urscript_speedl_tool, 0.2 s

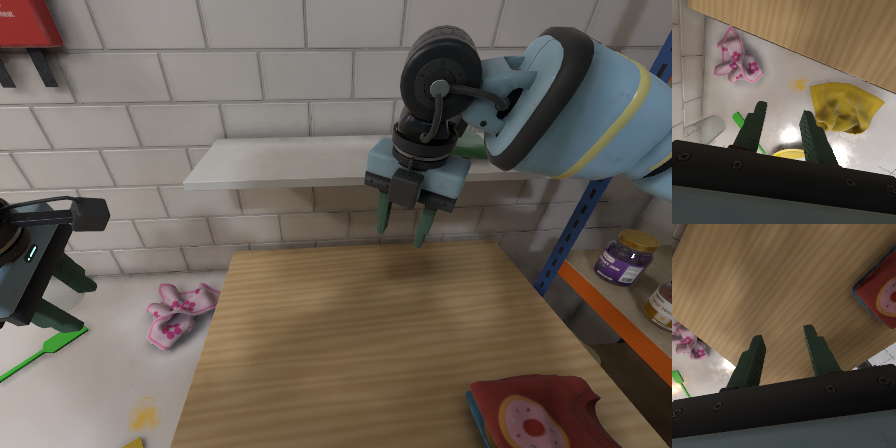R 93 246 342, -2 99 15, 87 9 -48, 45. L -311 277 236, -6 95 30, 17 30 -94, 39. Base. Head -9 34. Camera 1408, 0 57 82, 100 0 0

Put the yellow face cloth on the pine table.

speedl(in_tool([0.000, 0.000, 0.000, 0.00, 0.00, 0.00]), a=5) # right
rq_move(151) # right
speedl(in_tool([0.000, 0.000, 0.000, 0.00, 0.00, 0.00]), a=5) # left
rq_move(164) # left
set_base([-0.052, 0.016, 0.04])
set_head([0.00, 0.00])
